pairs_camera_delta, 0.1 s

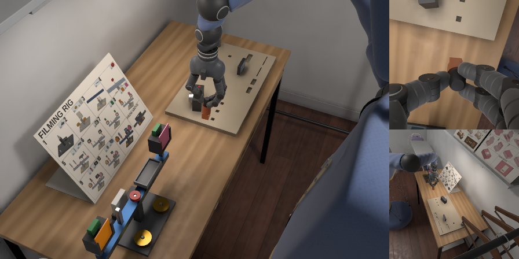R 38 -101 1394, -1 68 74, 96 21 -19, 9, tips 0 -16 176, 15 14 178, -15 17 178. Base. Camera 1156, 0 -68 -73

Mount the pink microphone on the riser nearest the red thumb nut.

position x=-13 y=+30 z=-44 rotation rx=-0.6 ry=+0.6 rz=+0.6 grip=-9 thumb thumb_x=+0 thumb_y=+13 thumb_z=-5 index index_x=+0 index_y=-10 index_z=-4 middle middle_x=+0 middle_y=-9 middle_z=-4 | base forward=+0 left=+0 turn_left=+0.0
